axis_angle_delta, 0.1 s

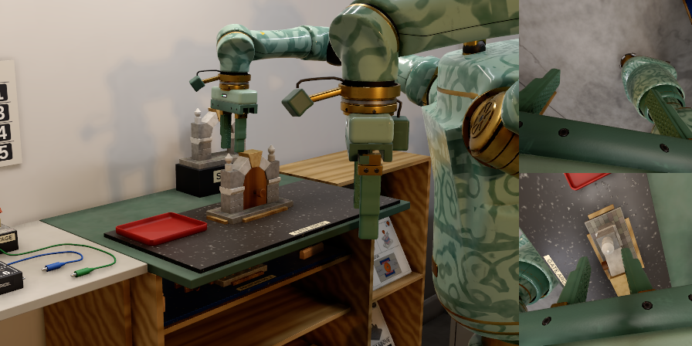R 558 -244 173, 3 2 -100, 66 -75 1, 40. L 320 441 229, 0 0 -100, 0 -100 0, 110. Base. Camera 378 1256 468, 8 -97 -23, -100 -8 0

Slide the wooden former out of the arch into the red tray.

right position: -1.4 -0.3 1.7; rotation: 0.15 -0.21 -0.97 16.5
left position: 0.0 -0.1 0.0
base: 0.0 0.0 0.0
